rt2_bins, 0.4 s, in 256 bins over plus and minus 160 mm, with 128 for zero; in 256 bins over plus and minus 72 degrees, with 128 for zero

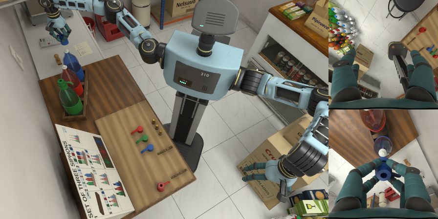R 45 -761 345, 0 0 -100, 20 -98 0, 7, tips 21 -10 130, 19 14 131, -19 12 131, -19 -11 130. L 465 345 445, 0 0 -100, 0 -100 0, 112, tips 19 66 131, 19 -66 131, -19 -66 131, -19 66 131. Base. Camera 780 47 1165, -52 -14 -84, -35 94 7

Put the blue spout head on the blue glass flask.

0 133 130 119 128 128 128 255 128 128 128 128 128 128 128 128 128 128 128 128 128 128 128 128 128 128 0 128 128 128 128 128 128 128 128 128 128 128 128 128 128 128
